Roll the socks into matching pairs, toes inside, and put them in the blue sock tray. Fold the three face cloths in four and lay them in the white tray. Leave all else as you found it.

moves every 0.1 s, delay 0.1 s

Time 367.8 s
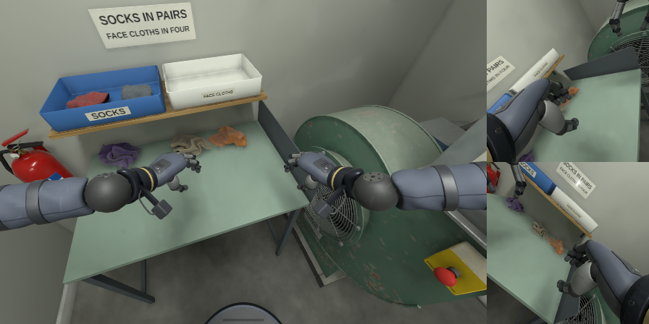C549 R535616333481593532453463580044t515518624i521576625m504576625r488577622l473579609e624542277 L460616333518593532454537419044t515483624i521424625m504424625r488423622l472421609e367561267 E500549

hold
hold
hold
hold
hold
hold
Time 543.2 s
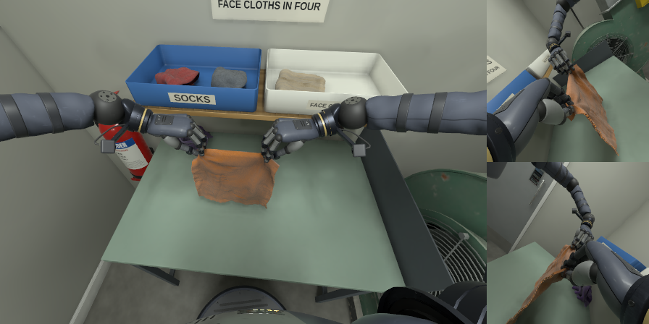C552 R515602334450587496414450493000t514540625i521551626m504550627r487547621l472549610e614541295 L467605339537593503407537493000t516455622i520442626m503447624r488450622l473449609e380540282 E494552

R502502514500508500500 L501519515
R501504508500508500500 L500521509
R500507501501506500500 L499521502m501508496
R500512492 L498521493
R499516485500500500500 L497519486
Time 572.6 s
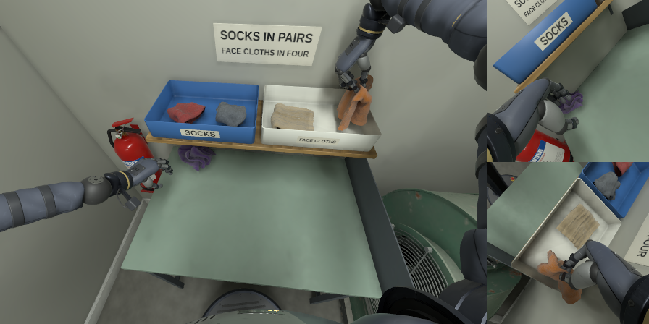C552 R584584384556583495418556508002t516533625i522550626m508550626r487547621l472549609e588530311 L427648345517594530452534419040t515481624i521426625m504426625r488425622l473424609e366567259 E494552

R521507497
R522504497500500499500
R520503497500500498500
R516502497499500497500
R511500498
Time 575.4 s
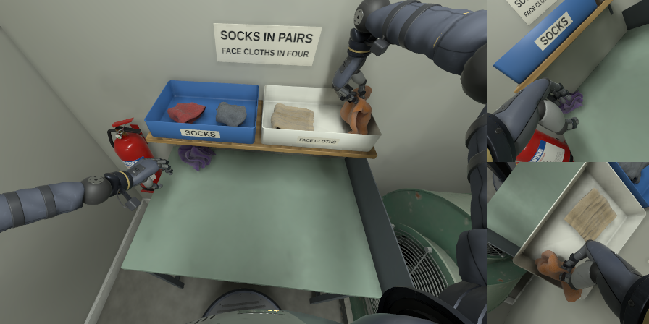C552 R585594384568573494427568507002t516533625i522550626m508550626r487547621l472549609e585534313 L427648345517594530452534419040t515481624i521426625m504426625r488425622l473424609e366567259 E494552

R486511502500500499500
R486511502500500499500
R487512501
R488512501
R491510501
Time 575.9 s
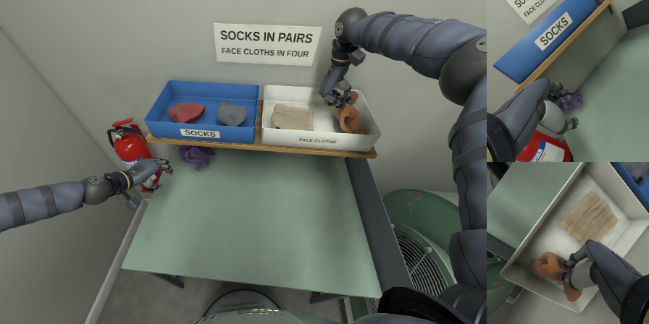C552 R577600385569572493429570507002t516533625i522550626m508550626r487547621l472549609e581537316 L427648345517594530452534419040t515481624i521426625m504426625r488425622l473424609e366567259 E494552

R494507501
hold
hold
hold
hold
R500500500
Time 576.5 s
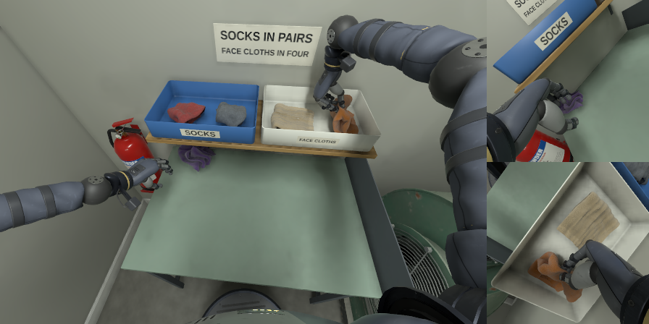C552 R575602386569572494428570507002t516533625i522550626m508550626r487547621l472549609e580538316 L427648345517594530452534419040t515481624i521426625m504426625r488425622l473424609e366567259 E494552

hold
R498501500
R496503500500500501500
R493506501500500503500
R491509501500500504500
R489510502500500505500
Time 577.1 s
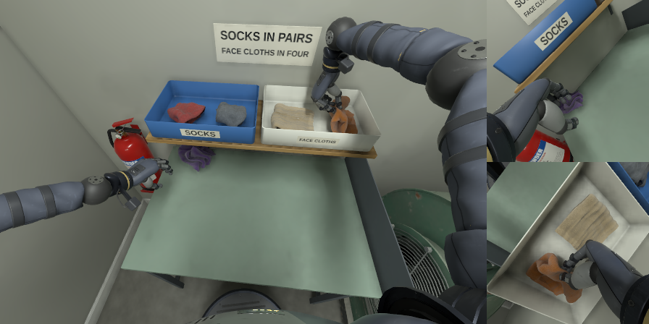C552 R572605386566574494426567508002t516533625i522550626m508550626r487547621l472549609e580539317 L427648345517594530452534419040t515481624i521426625m504426625r488425622l473424609e366567259 E494552

R489510502501500506500
R489509502501500508500
R490510501501500509500
R492508501501500508500
R494506500501500506500
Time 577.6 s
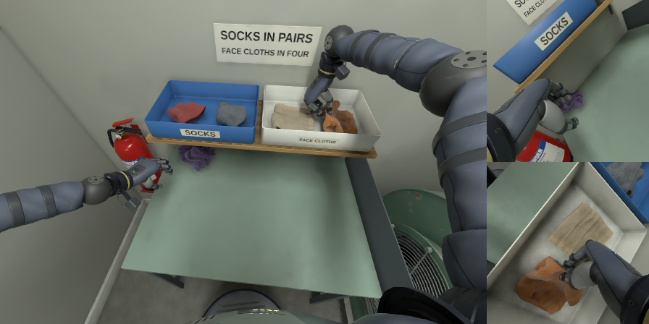C552 R566610387556583495418556508002t516533625i522550626m508550626r487547621l472549609e581543317 L427648345517594530452534419040t515481624i521426625m504426625r488425622l473424609e366567259 E494552

R497504500501500504500
hold
R499500500
hold
hold
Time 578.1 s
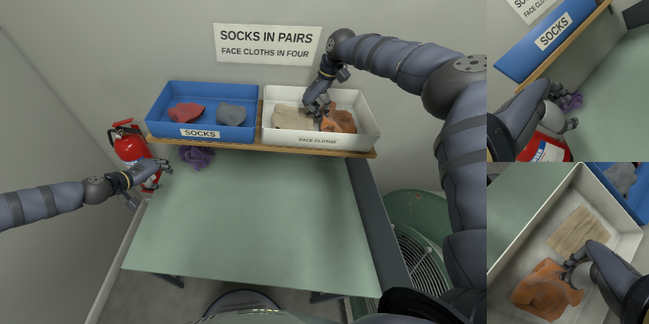C552 R565611387553585495416553509002t516533625i522551626m508550626r487547621l472549609e582544317 L427648345517594530452534419040t515481624i521426625m504426625r488425622l473424609e366567259 E494552

hold
R498500500
R496500500
R494501500500500501500
R493501501
R493501501500500501500
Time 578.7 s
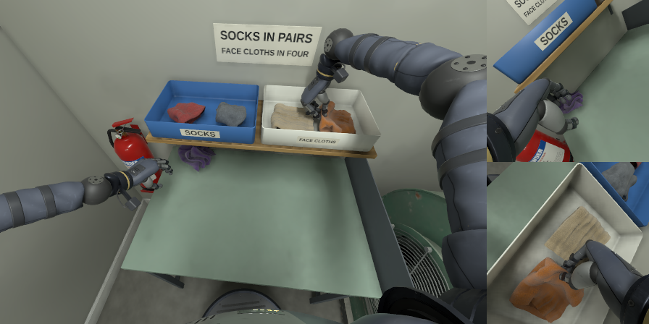C552 R563612387552585495415552509002t516533625i522551626m508550626r487547621l472549609e580544317 L427648345517594530452534419040t515481624i521426625m504426625r488425622l473424609e366567259 E494552

R495500500
R498500500
hold
hold
R499500500500500503500t504540481
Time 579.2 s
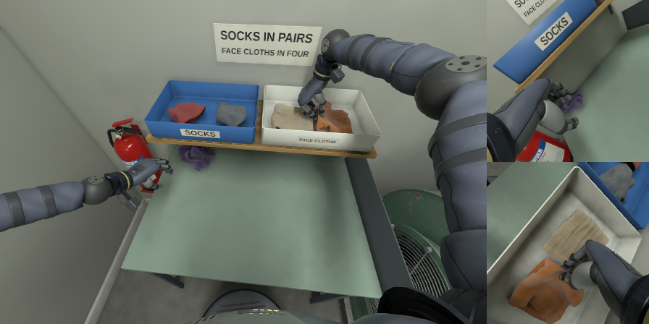C552 R561612388552586495415552509002t516533625i522551626m508550626r487547621l472549609e580544317 L427648345517594530452534419040t515481624i521426625m504426625r488425622l473424609e366567259 E494552

R498500500501500507500t502530487i498485493m496494495r500505501l499505501
R498500500501500512500t500509496i499503498m497505498r500511501l499512501
R498499500501500515500t499494499i501514500m497514500r500519501l500518500
R498500500502500517500t501491500i504516500m499513500r500514500
R498500500502500517500t500489501i503514499m498513500r501508499l501507499
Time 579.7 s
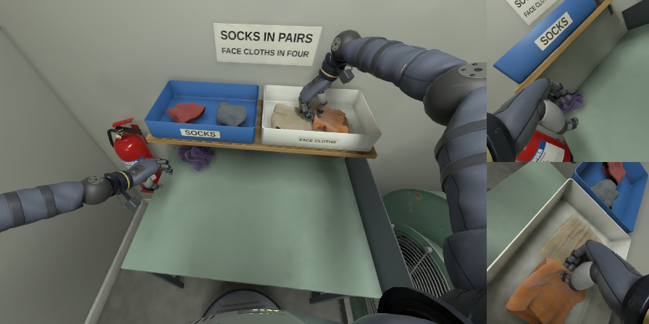C552 R559612388532595497406532510017t515531624i521563626m505562626r487563622l472565610e586547315 L427648345517594530452534419040t515481624i521426625m504426625r488425622l473424609e366567259 E494552

R498500500502500517500t500494501i501506500m499506500r500505499l501505499
R498500500502500518500t500499500i500501500m500502500
R498501500502500518500i499498500
R499501500502500517500
R500501500501500517500
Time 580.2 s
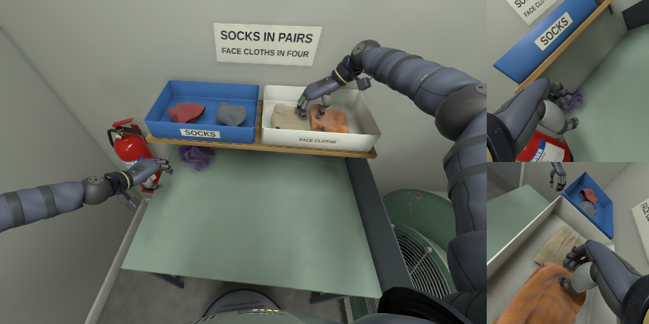C552 R557612388500600501401500510027t515526624i521568625m504568625r487568621l473570609e593554312 L427648345517594530452534419040t515481624i521426625m504426625r488425622l473424609e366567259 E494552

R502501499501500517500
R502501499501500512500
R502501500501500506500
R501500500501500504500
R500500500500500503500
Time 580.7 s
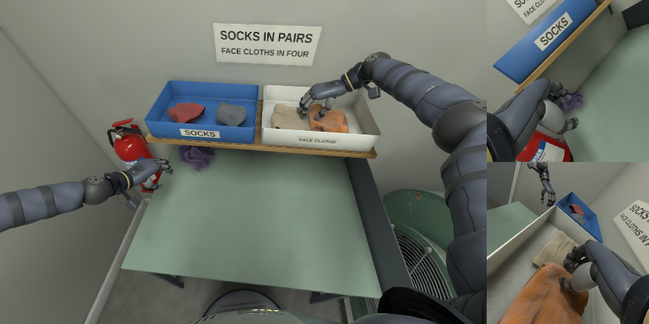C552 R557613388481598503402481510027t515526624i521568625m504568625r487568621l473570609e594559311 L427648345517594530452534419040t515481624i521426625m504426625r488425622l473424609e366567259 E494552

R500500500500500502500
hold
hold
hold
R501494499t500505500i500496500m500495500r500495500l500495500
R502488499500501500500
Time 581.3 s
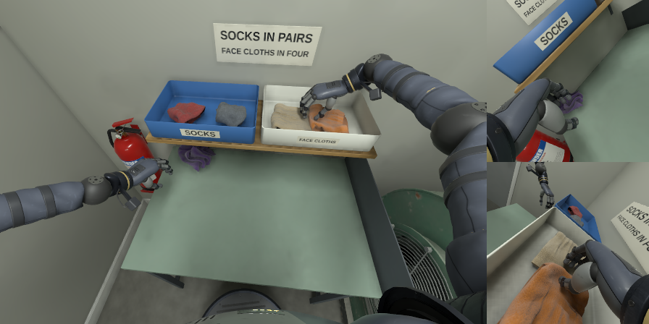C552 R557612388479598503403479510025t515527624i521567625m504567625r487567621l472569609e595559311 L427648345517594530452534419040t515481624i521426625m504426625r488425622l473424609e366567259 E494552

R506484500499502499500i500496500m500495500
R510484500499503498500t500504500i500496500m500496500r500496500l500496500
R515484501500504498500t500503499i500499499m500499499r500495500l500495500
R519486502500504499500t501513496i500494498m500496498r500495500l500494500
R521490503500504499500t500502500i500499500m500499500r501500500l500500501
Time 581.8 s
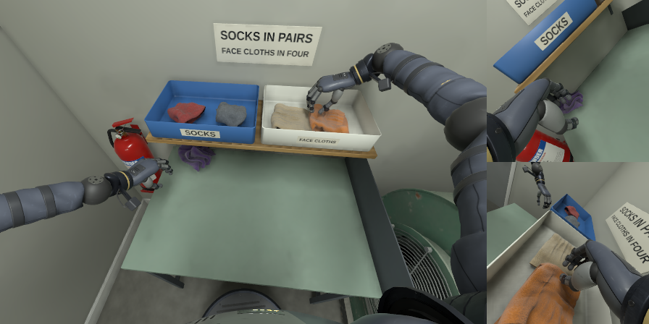C552 R564604389482598503403481515011t515535623i521561624m504561624r487559621l472561609e598555309 L427648345517594530452534419040t515481624i521426625m504426625r488425622l473424609e366567259 E494552

R522496504499504498500t501509497i500495499m500497499r500502500l500502500
R523502504499504498500t502513495i499493498m500496499r500502500
R523506505500503499500t500498501i500502501m500500501
R517510504500503500500t500500501i500501501m500500501
R511513503t499489504i501504502m500503501
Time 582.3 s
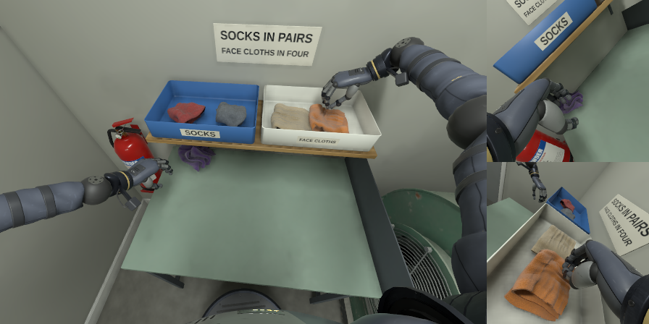C552 R574604391484599504404483521000t516543621i521558624m504558625r487561621l472563609e595556311 L427648345517594530452534419040t515481624i521426625m504426625r488425622l473424609e366567259 E494552

R506517502501501501500
R503521501501500503500
R501520500501500503500
R500515500
R501507500500500501500t500499500
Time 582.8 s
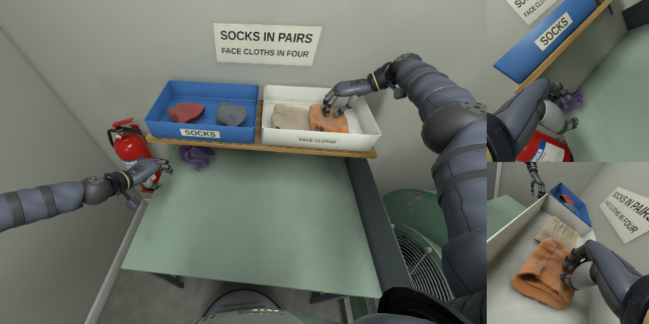C552 R576614391480598505405480523011t515534624i521560626m504560625r487561621l472563609e591562312 L427648345517594530452534419040t515481624i521426625m504426625r488425622l473424609e366567259 E494552

hold
hold
hold
R498500500t500494500i500504500m500505500r500504500l500504500
R497500501500500499500t500484500i500512500m500513500r500513500l500511500
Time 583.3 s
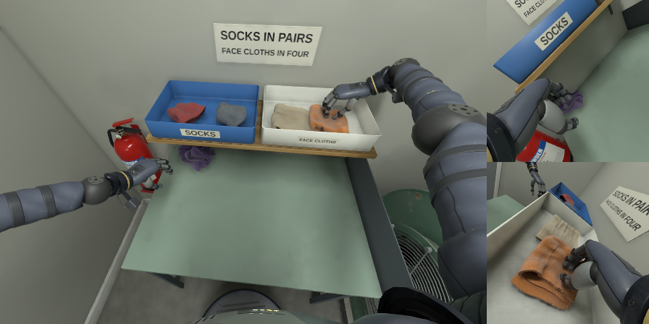C552 R577615391480598505405479523012t515534624i521561626m504560625r487561621l472563609e589563313 L427648345517594530452534419040t515481624i521426625m504426625r488425622l473424609e367567259 E494552

R497500501500500498500t500473499i500520500m500521500r500520500l500518501
R496500501t500473499m500516501l500516500
R497501501499501498500t500477498l500510500
R497501501499501498500t500485498m500503500r500503500
R498501501500500498500t500494500i500499500m500499500r500499500l500499500
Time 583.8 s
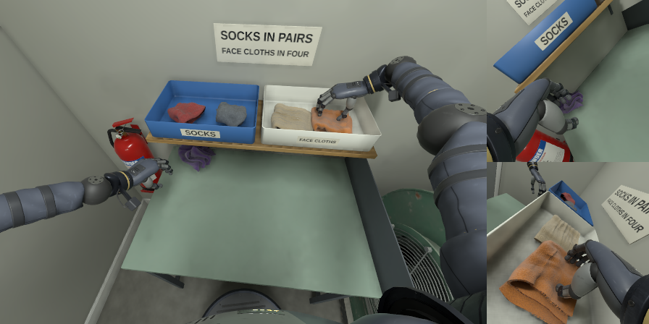C552 R575615392483599504404483523063t515503623i521581626m504581626r487581621l472583609e591561313 L427648345517594530452534419040t515481624i521426625m504426625r488425622l473424609e367567260 E494552

R497501501500500498500t500512501i499494499m500496499r500493500l501493500
R497501501t501528500i499487499m500493499
R496500500499500499500t502540495i499482497m500491498
R496500501t502529495m500492499r500496500l500496500
R496500501500499499500t501513497i500491498m500491499r500491500l500491500
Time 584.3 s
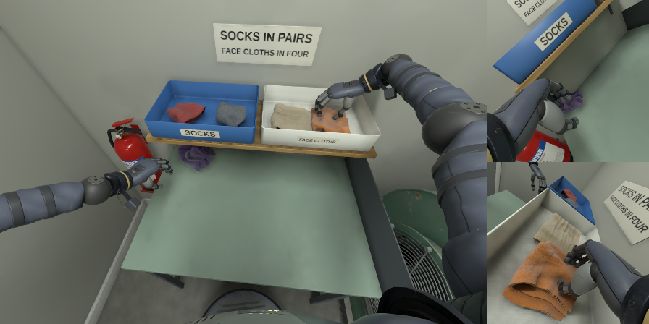C552 R573615392486599503404486523023t516531622i520566624m504573624r487575621l473577609e591561313 L427648345517594530452534419040t515481624i521426625m504426625r488425622l473424609e366567260 E494552

R496500501500500499500t499499501i500496500m500492500r500489500l500489500
R497500501500500499500t499494502i500498501r500490500l500491500
R498500501500500499500t499494502r500493500l500494500
Rt499495502m500498501r500495500l500495500
Rt499496502
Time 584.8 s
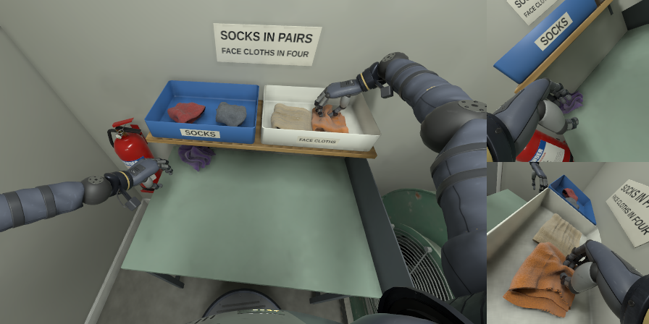C552 R572615393488599503404488523018t516530623i520562624m504564624r487561622l473563609e591560313 L427648345517594530452534419040t515481624i521426625m504426625r488425622l473424609e366567260 E494552

Rt500497501i501500501m500498501r500497500l500497500
Rr500497500l500498500
Rt500499500m500498500l500498500
Ri500499500r500498500l500498500
hold
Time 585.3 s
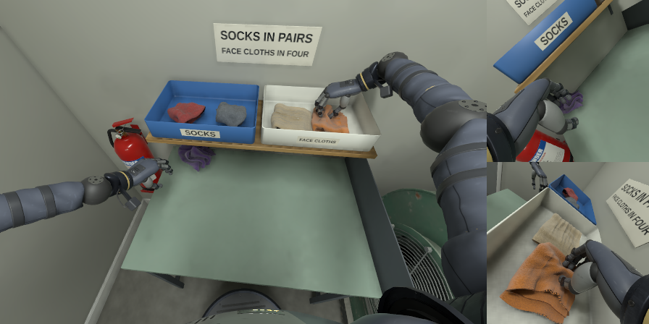C552 R572615393488599503404488523019t515527624i521561625m504562625r487557622l472559609e591560313 L427648345517594530452534419040t515481624i521426625m504426625r488425622l473424609e366567259 E494552

Rm500499500r500499500
R501501499499500498500t500499500i500501500m500501500r500501500l500501500
R503501498499500495500t500494501i500508501m500507501r500509501l499509501
R504500498499500493500t500489501i500515501m500514500r500519500l499514501
R504500499498501493500t500488501i500516501m500515500r501516500l500516500
R504500500498501494500t500490500i500511500m500513499l501511500
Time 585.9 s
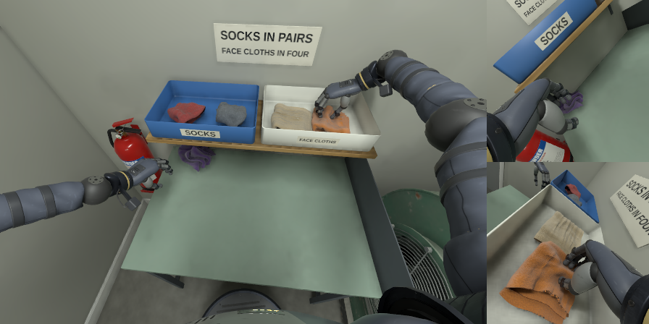C552 R573615392495600501403495523035t515521625i521571626m504571626r487569622l471569611e592558313 L427648345517594530452534419040t515481624i521426625m504426625r488425622l473424609e366567259 E494552

R503500500499500497500t500492499m500509499r500508499l501510499
R503500499m500506499
R503500499
R503500499m500499501r500501500
R503500499t500500501m500497501
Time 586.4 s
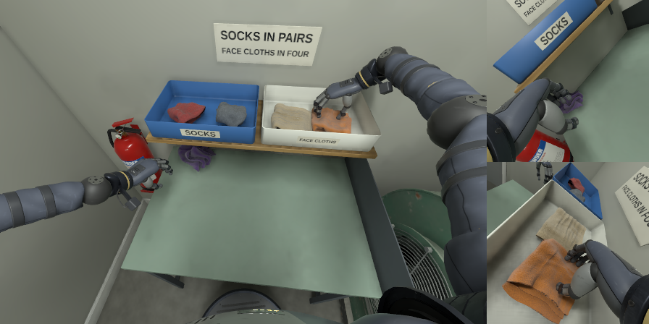C552 R575615392499600500403499524054t515512624i521579626m504583624r487580621l472581609e592557312 L427648345517594530452534419040t515481624i521426625m504426625r488425622l473424609e366567259 E494552

R503500499t500504501i500498500m500500501r500496500l500496500
Rt500510500i500495499m500500499
Rt500513499i500493499m500499500r500496500
Rt500509499i500495499r500497500l500498500
Rt500504500m500498501r500496500l500497500
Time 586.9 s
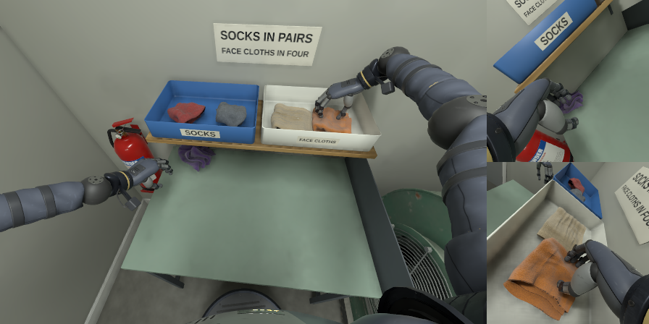C552 R576615392499600500403499524039t515523624i521573625m504581625r488575621l472577609e592558312 L427648345517594530452534419040t515481624i521426625m504426625r488425622l473424609e366567259 E494552

Ri500498500m500497500r500496500l500496500
Rt500499500l500496500
R500500499500500499500t500498500i500500501m500499499r500499500l500499500
R502500499t500492501i500506501m500504500r500506501l500506501
R503500499500500499500t500486500i500513500m500508500r500514501l500513500
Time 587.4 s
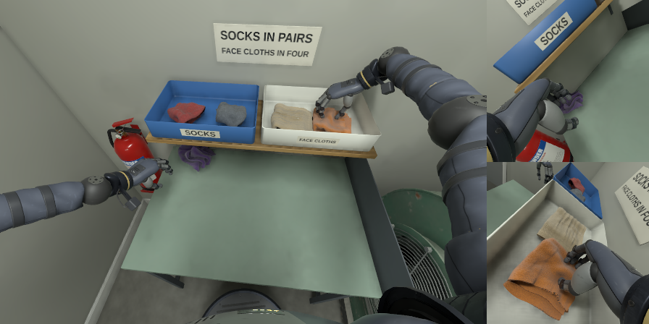C552 R576615391500600500403500524040t515521624i521573626m504579625r487573622l472575610e593557312 L427648345517594530452534419040t515481624i521426625m504426625r488425622l473424609e366567259 E494552

R503500499t500484500i500515499m500509500r500514500l501513500
R503500499i500512499r500511499
R503500499t500491500i500507500
R503500499t500494500i500502501l500503499
R503500499r500501500
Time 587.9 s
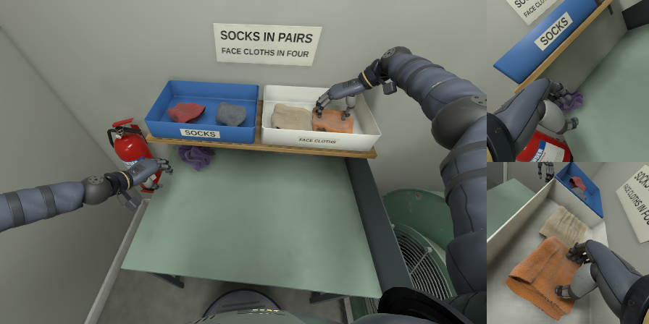C552 R577615391500600500403500524070t515504624i521589625m504588625r487588621l473588609e593557312 L427648345517594530452534419040t515481624i521426625m504426625r488425622l473424609e366567259 E494552

R503498499i500499500
R503494499i500501500r500499500l500499500
R502489499t500507500i500499500m500499500r500495500l500495501
R500484498t500512500i500496500m500497500
R497478497500500501500t500516500i500494500m500496500
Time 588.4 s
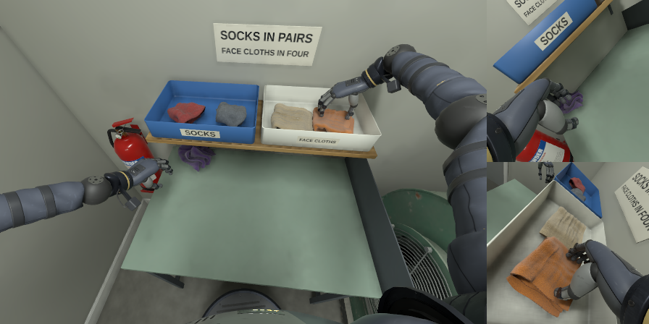C552 R578612390500600500403500524068t515505624i521589626m504588625r487586621l473587609e595555311 L427648345517594530452534419040t515481624i521426625m504426625r488425622l473424609e366567259 E494552

R495473496501501503500t500498500i500501500m500501501r500504500l500502500e512484492
R492470495502502505500i500503500
R490470492502503507500m500503500
R488472490502503508500t500496500l500502499
R488477488502502508500
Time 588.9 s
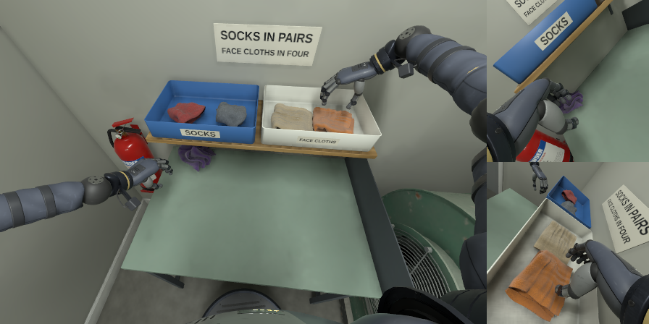C552 R574597388492600503404492527067t515506624i521588626m504588625r487589621l473589609e604548304 L427648345517594530452534419040t515481624i521426625m504426625r488425622l473424609e367567259 E494552

R490485490502502507500
R495493495
R499498499500500501500
R500500501l499504499
hold
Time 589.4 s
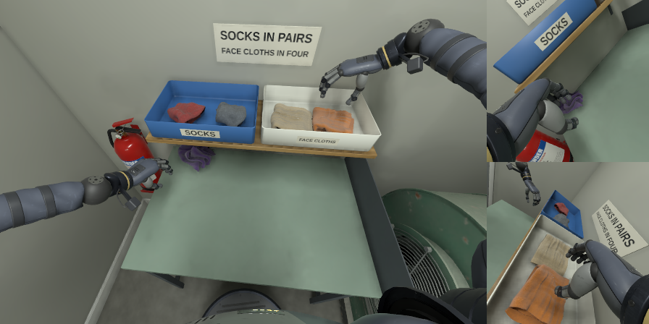C552 R571592385485599505405484528068t515505625i521588626m504588625r487589621l473587610e608547301 L427648345517594530452534419040t515481624i521426625m504426625r488425622l473424609e366567259 E494552

R497500496500500501500t500507500i500493500m500492500r500492500l499496499
R490496488501501504500t500512500i500489500m500488500r500488500l500490500
R483493478502502507500i500489500m500488500r500488500l500489500
R477492467503502510500t500502500i500499500m500499500r500495500l500496500
R473494461504503513500t501513498i500493499m500497499r500497500l500497500
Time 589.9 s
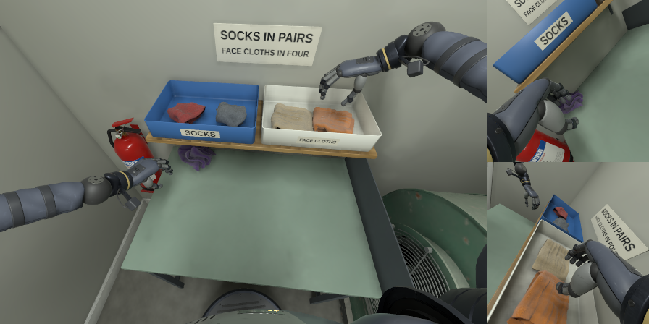C552 R565590378479597507407477530046t515516625i521578626m504577625r487577621l472579609e617548292 L427648345517594530452534419040t515481624i521426625m504426625r488425622l473424609e366567259 E494552

R471496459504503514500t500503500i500497500m500498500
R470500459504503513500t500499500i500499500m500499500
R470505457505503513500t500510498i500493499m500495500
R470509456505503513500t500499500i500499500m500499500
R472511456505503513500
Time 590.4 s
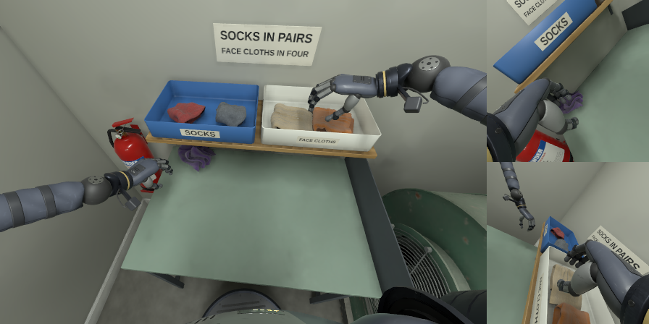C552 R549590357457589517417454532035t515523624i521572625m504574625r487575621l472577609e629553273 L427648345517594530452534419040t515481624i521426625m504426625r488425622l473424609e366567259 E494552

R475515460504503512500
R478519466504502511500
R481526473503501509500
R484537478502500506500
R487546482502500504500
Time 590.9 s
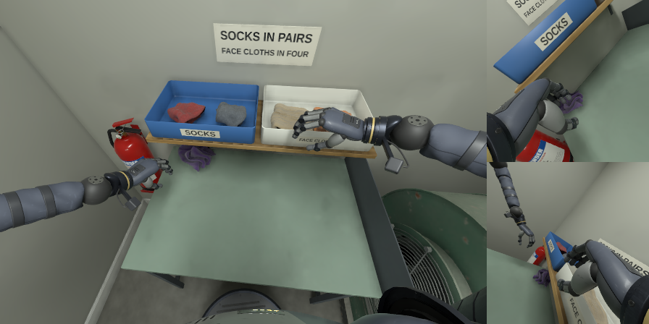C552 R537600339442578525429437531040t515519624i521574625m504574625r487575621l473577609e632559264 L427648345517594530452534419040t515481624i521426625m504426625r488425622l473424609e366567260 E494552

R489551486502500503500
R491552489501500502500
R493550492500499500500e492523511
R494549495499500497500
R494549498499500496500
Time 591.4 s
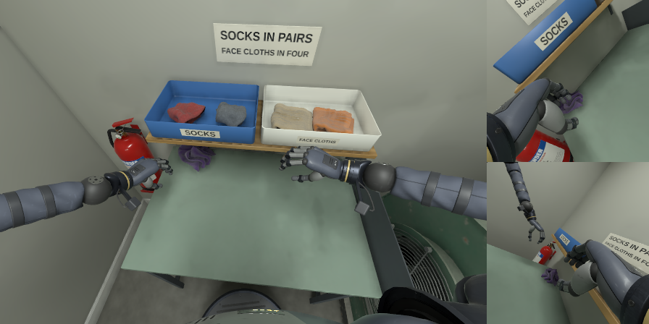C552 R531629332440576526430435531040t515519624i521574625m504574625r487575621l472577609e629571268 L427648345517594530452534419040t515481624i521426625m504426625r488425622l473424609e366567259 E494552

R495545498499500496500
R497534499499500497500
R499521499
R500509499
hold
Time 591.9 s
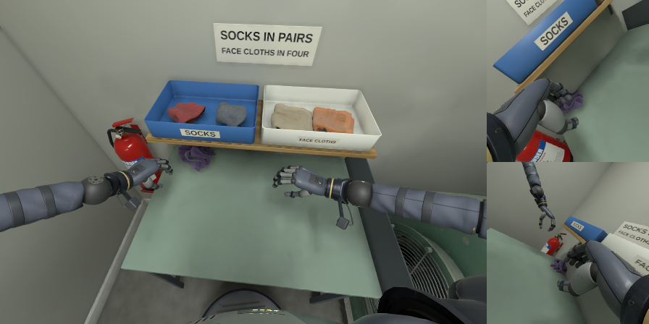C552 R530645332443579524428438532040t515519624i521574625m504574625r487575621l472577609e625580271 L427648345517594530452534419040t515481624i521426625m504426625r488425622l473424609e366567259 E494552

hold
R500501500 L500501500
R500506500e500504501 L500506500e500506500
R500513500e500512501 L500513500e500513500
R500519500e500519501 L500520500e500520500
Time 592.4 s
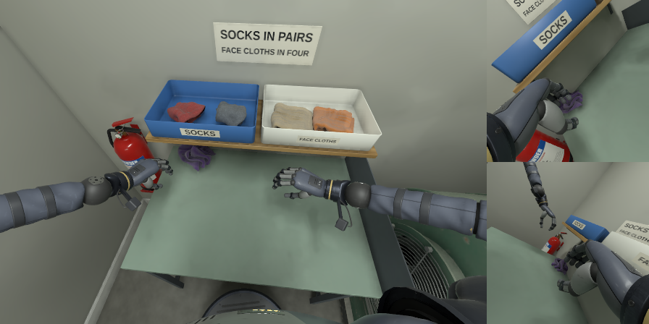C552 R530645332444579525428438532040t515519624i521574625m504574625r487575621l472577609e625578271 L427649345517594530452534419040t515481624i521426625m504426625r488425622l473424609e366566259 E494552

R500524500e499523500 L500525500e500525500
R500526500e499524500 L500526500e501526500
R500524500e499523500 L500523500e500523500
R500521500e500521500 L500520500e500521500
R500519500e500520500 L500519500e500520500
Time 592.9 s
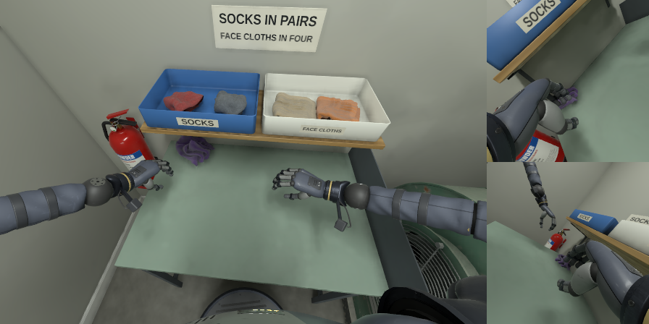C552 R530647332443579525428438532040t515519624i521574625m504574625r487575621l472577609e625580271 L427650345517594530452534419040t515481624i521426625m504426625r488425622l473424609e367569259 E494552

R500519500e500520500 L500520500e500520500
R500519500e500520500 L500520500e500520500
R500520500e500520500 L500520500e500520500
R500520500e500520500 L500519500e500520500
R500519500e500520500 L500519500e500519500
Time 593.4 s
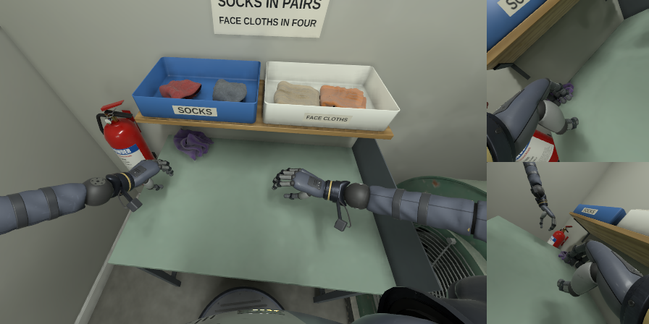C552 R530647332444579525428438532040t515519624i521574625m504574625r487575621l472577609e625580271 L427650345517594530452534419040t515481624i521426625m504426625r488425622l473424609e367569259 E494552

R500518500e501519500 L500518500e500518500
R500515500e502517500 L500515500e499515500
R500508500e502510500 L500508499
Re501503499
hold
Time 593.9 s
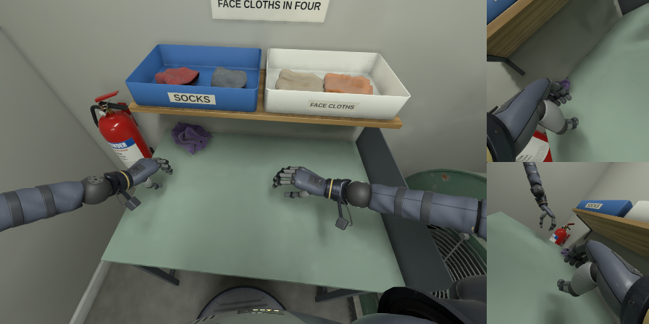C552 R530644332444579525428438532040t515519624i521574625m504574625r487575621l472577609e625579271 L427648345517594530452534419040t515481624i521426625m504426625r488425622l473424609e366567259 E494552

L500501500
hold
Lt500498500i500501500m500501500r500501500l500502500
L502502505500497500500t500496500i500502500r500502500
L504503513500494500500t500492499i500504500m500502500
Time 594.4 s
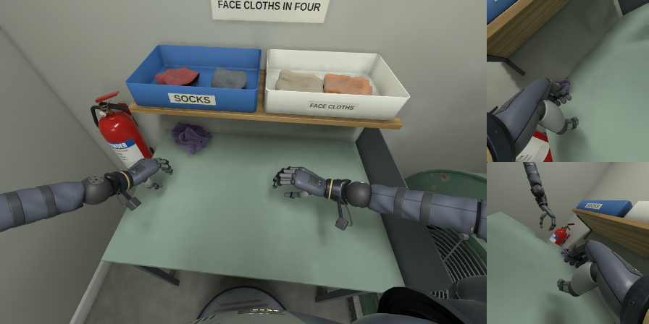C552 R530645332444579525428438532040t515519624i521574625m504574625r487575621l472577609e625579271 L428649346517594530453534419038t515479624i521427625m504426625r488426622l473425609e367567260 E494552

L507506523500490500500t500497500i500502500m500501500
L510508532500487500500t500502500i500499500
L512509535500485500500i500499500
L511509536500484500500t500503500i500499500
L511510534499484500500
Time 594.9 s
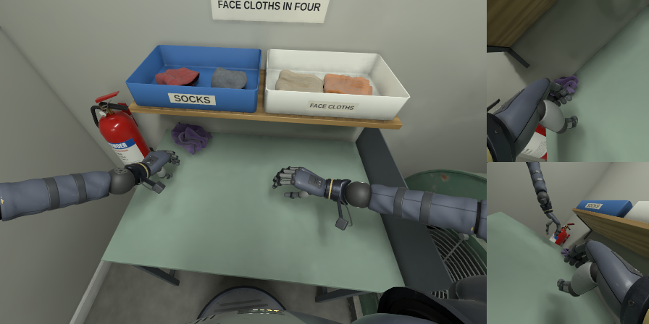C552 R530645332444579525428438532040t515519624i521574625m504574625r487575621l472577609e625579271 L432653362510594532474534410036t515479624i521428626m504427625r488427622l473425609e376571275 E494552

L511510533499484500500e529507533
L512510532499485501500
L512510532499485501500
L510509527498487501500
L507507519499490500500
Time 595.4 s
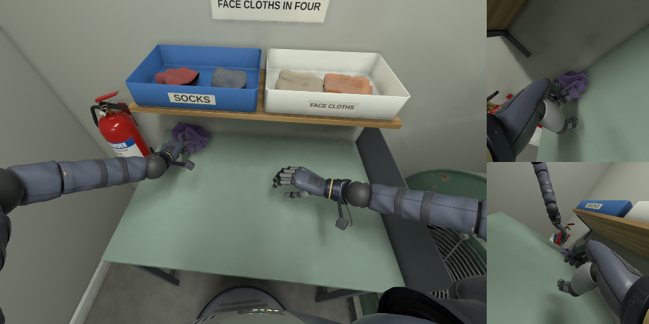C552 R530644332444579525428438532040t515519624i521574625m504574625r487575621l472577609e625579271 L438658380500595531501531405037t515479624i521428626m504427625r488427622l473425609e392575290 E494552

L503503511500494500500
L501501504500497500500
hold
hold
L500500500i500501500m500501500r500501500l500501500
L500501505499501500500t500495500i500505500m500505500r500505500l500505500
